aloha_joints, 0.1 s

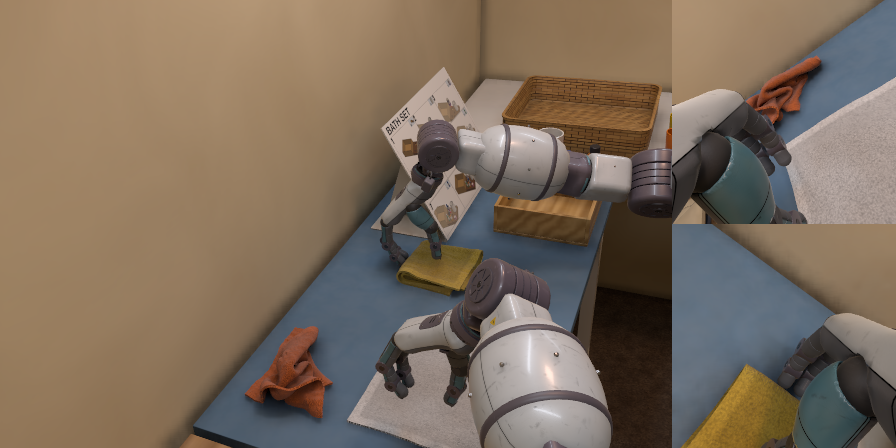R joints 56 32 -27 86 37 -89 21, 770 -295 842, -31 1 -95, 95 0 -31, 61, tips 21 16 153, 30 97 154, 6 99 154. L joints 64 52 -62 127 28 -80 64, 606 149 904, 2 0 -100, -100 7 -2, 52, tips 21 -22 153, 30 -94 155, 6 -95 154. Torso joints 499. Camera 343 943 1693, 38 -77 -50, -91 -40 -8
[1.110, 0.908, -1.083, 2.223, 0.483, -1.388, 1.109, 0.44, 0.021, -0.022, 0.153, 0.030, -0.094, 0.155, 0.006, -0.095, 0.154, 0.979, 0.563, -0.472, 1.508, 0.638, -1.545, 0.363, 0.51, 0.021, 0.016, 0.153, 0.030, 0.097, 0.154, 0.006, 0.099, 0.154, 0.499]

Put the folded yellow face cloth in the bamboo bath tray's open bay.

[1.110, 0.908, -1.083, 2.223, 0.483, -1.387, 1.109, 0.44, 0.021, -0.022, 0.153, 0.030, -0.094, 0.155, 0.006, -0.094, 0.154, 0.983, 0.562, -0.473, 1.505, 0.638, -1.546, 0.362, 0.51, 0.021, 0.017, 0.153, 0.030, 0.098, 0.155, 0.006, 0.098, 0.154, 0.499]
